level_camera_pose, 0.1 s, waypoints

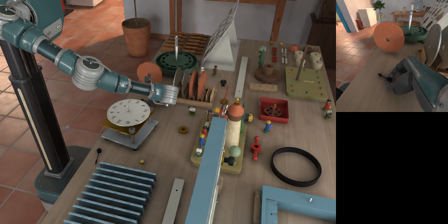R -101 806 1109, -59 77 24, 33 -4 94, 6, tips 17 31 124, 16 58 126, 6 45 63, -10 42 56, -22 41 51. Base. Camera 1622, -1 62 79, 100 2 0
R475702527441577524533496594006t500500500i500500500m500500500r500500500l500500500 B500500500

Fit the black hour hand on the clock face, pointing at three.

R475701527440577522533499594000t501506499i500495499m500500501r500501501l501499500
